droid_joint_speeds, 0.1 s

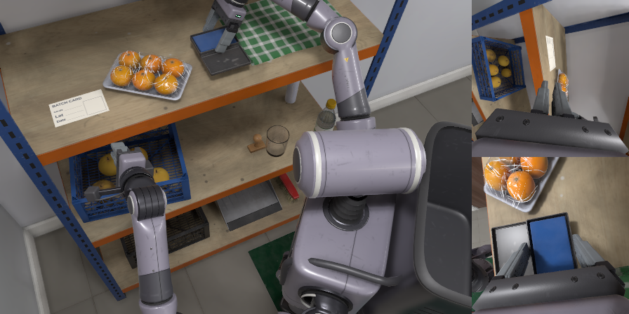R joints -32 138 31 51 -31 87 -48, 524 -426 601, 34 32 -88, 69 -73 0, 85. L joints 85 23 -45 91 -119 66 89, 586 40 622, 70 -62 -34, 3 -46 89, 12. Torso joints 387. Camera 168 495 1428, 16 -54 -82, -95 -32 3

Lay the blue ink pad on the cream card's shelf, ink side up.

[0.02, -0.05, -0.03, 0.17, -0.02, -0.13, 0.04, 0.15, 0.00, 0.00, 0.00, 0.00, 0.00, 0.00, 0.00, 0.87, 0.000]
